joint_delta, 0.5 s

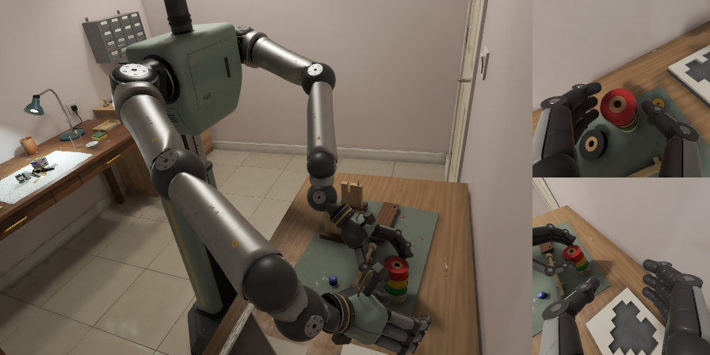R joints 70 37 -60 20 -68 32 100, 742 -366 196, 47 67 -57, 83 -55 4, 62, tips 0 -41 145, 23 39 147, 0 39 146, -23 39 146. L joints 77 -12 -123 61 -26 -47 -147, 690 -168 113, 81 -18 -55, -38 -89 -26, 64, tips 0 39 145, 23 -37 146, 0 -42 146, -23 -41 147. Torso joints 832. Base. Camera 814 -811 762, -49 71 -51, 86 49 -15

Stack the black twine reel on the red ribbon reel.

R499500504501498496498501t500500500i500499499m500500500r500501500 L517518522551469474517499t500501500i500498500m500503500r500502500 B500500500
